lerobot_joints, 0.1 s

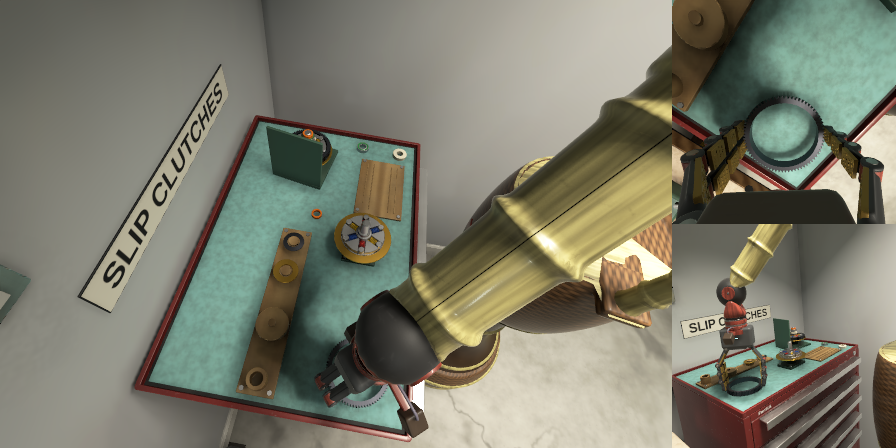R joints -51 19 33 87 0 41 91, 396 455 29, 0 0 -100, -64 -77 0, 106. Torso joints 310. Camera 452 542 609, 11 -51 -85, -94 -33 8
{"j1.pos": -51.3, "j2.pos": 18.8, "j3.pos": 33.1, "j4.pos": 87.2, "j5.pos": -0.5, "j6.pos": 40.5, "j7.pos": 91.4, "grip.pos": 80, "t1.pos": 309.9}

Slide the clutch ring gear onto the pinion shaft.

{"j1.pos": -48.1, "j2.pos": 13.9, "j3.pos": 32.7, "j4.pos": 90.8, "j5.pos": -0.4, "j6.pos": 42.3, "j7.pos": 88.2, "grip.pos": 73, "t1.pos": 310.1}
